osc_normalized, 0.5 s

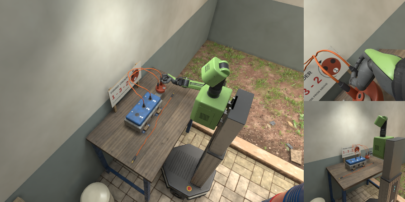R 523 -295 171, 72 66 -22, 68 -73 3, 3, tips 19 34 106, 19 58 108, 6 45 62, -10 43 56. Base. Camera 11 792 1389, 30 -55 -78, -87 -49 1

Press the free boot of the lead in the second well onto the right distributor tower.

[0.002, 0.018, -0.072, -0.004, -0.057, 0.018, 1.00, 0.000, 0.000, 0.000, 0.000, 0.000, 0.000, 0.000, 0.000, 0.000, 0.000, 0.000, 0.000, 0.000, 0.000, 0.000]
